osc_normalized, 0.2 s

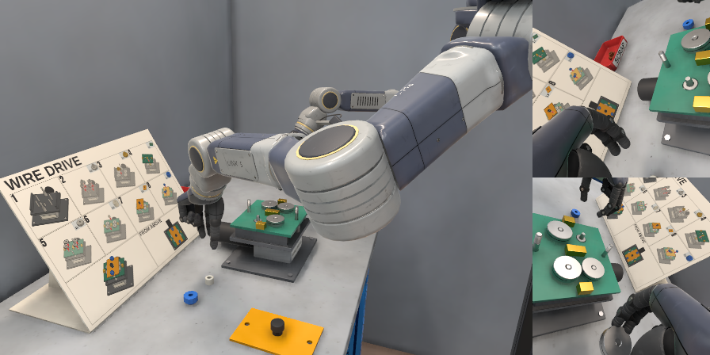R 492 -153 126, 0 0 -100, 71 71 0, 31, tips 15 24 124, 24 70 125, 7 70 125, -10 41 57, -22 41 51. L 557 153 106, 0 0 -100, -70 71 0, 38, tips 15 -20 124, 24 -73 126, 7 -73 126, -10 -40 66, -21 -39 59. Base. Camera 190 797 486, 34 -88 -33, -93 -35 0

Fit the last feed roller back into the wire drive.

[0.005, 0.202, 0.173, 0.000, 0.000, 0.000, 0.67, 0.000, 0.000, 0.000, 0.000, 0.000, 0.000, 0.000, 0.000, 0.000, -0.005, 0.006, -0.009, 0.000, 0.000, 0.000, 0.014, 0.039, -0.217, 0.000, 0.000, 0.000, 0.21, 0.000, 0.000, 0.000, 0.000, 0.000, 0.000, 0.000, 0.000, 0.000, 0.000, 0.000, 0.000, 0.000, 0.000, 0.000, 0.000, 0.000, 0.000]
